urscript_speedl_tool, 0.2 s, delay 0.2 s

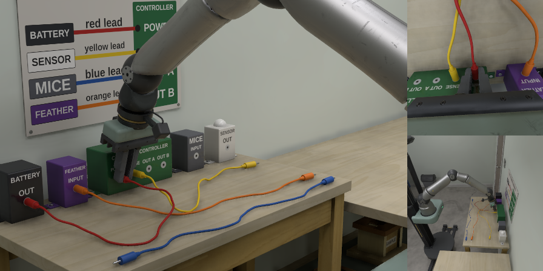R -164 375 1247, -22 95 21, -69 0 -72, 12. Base. Camera 419, 0 23 97, 100 0 0

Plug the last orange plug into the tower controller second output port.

speedl(in_tool([0.000, 0.000, 0.000, 0.00, 0.00, 0.00]), a=5)
rq_move(194)
set_base([0.000, 0.000, 0.00])
